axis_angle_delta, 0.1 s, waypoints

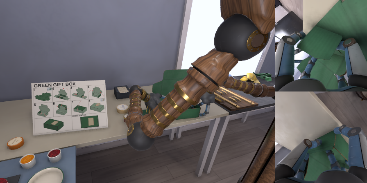R 509 -97 66, 43 -2 -90, 6 100 1, 21, tips 0 -10 179, 70 0 179, 0 31 185, -84 -1 181. L 562 131 51, -5 -82 -58, 4 57 -82, 54, tips 0 44 177, 84 1 184, 0 -30 179, -100 -1 181. Base. Camera -239 662 632, 84 -32 -44, -34 -94 4

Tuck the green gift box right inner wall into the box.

right position: 0.0 -0.2 -0.6; rotation: -0.19 0.98 0.07 1.9; gripper: 0.5; thumb: 0.0 0.0 0.0; index: 0.0 0.0 0.0; middle: 0.0 -0.7 -0.2; ring: 1.7 -0.1 0.0
left position: 0.0 -0.1 -0.4; rotation: -0.75 0.55 -0.37 0.9; gripper: 7.0; thumb: 0.0 1.5 0.4; index: -0.7 -0.2 0.1; middle: 0.0 0.0 0.0; ring: 0.3 -0.1 0.1
base: 0.0 0.0 0.0
